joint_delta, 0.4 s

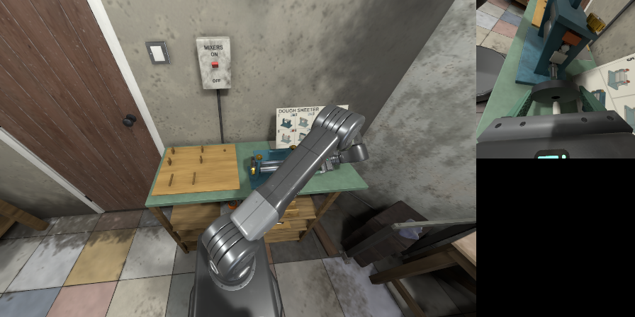R joints 57 67 47 44 102 12, 451 -415 77, 30 77 -56, 87 2 50, 89. Torso joints 460. Base. Head -5 44. Camera -87 -11 684, 71 -6 -70, -9 -100 0

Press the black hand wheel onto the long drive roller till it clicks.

R499500504500496498490 B500500500
